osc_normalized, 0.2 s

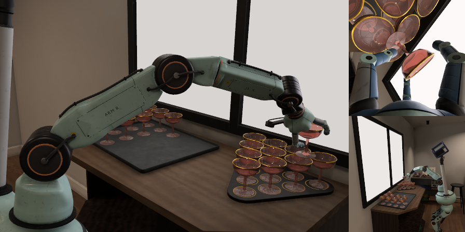R 720 -324 193, 71 5 -71, 70 4 71, 95, tips 0 -32 147, 58 34 147, -57 33 147. Base. Camera -383 -818 581, 67 69 -28, 72 -70 2

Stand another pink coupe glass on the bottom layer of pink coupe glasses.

[-0.108, -0.002, 0.084, 0.000, 0.000, 0.000, -0.34, 0.000, 0.000, 0.000, 0.000, 0.000, 0.000, 0.000, 0.000, 0.000, 0.000, 0.000, 0.000]
